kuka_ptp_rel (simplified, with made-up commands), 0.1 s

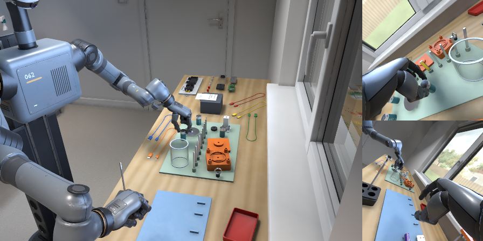R joints 64 35 -29 31 117 -87 -86, 694 -182 177, 4 49 -87, 8 86 50, 18, tips 17 23 123, 26 70 125, 6 44 75, -13 40 67. L joints -13 46 -9 127 10 -77 58, 473 366 87, 3 1 -100, -89 -46 -3, 9, tips 16 -29 123, 25 -65 125, 6 -44 65, -13 -41 57. Torso joints 677. Base. Camera 1133 -595 797, -50 71 -49, 83 56 -3

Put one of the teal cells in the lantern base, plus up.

R: GRIP(17.9)
L: PTP_REL {A1 0.47, A2 0.33, A3 -1.39, A4 2.62, A5 0.02, A6 -1.44, A7 -0.23}
L: GRIP(0.0)
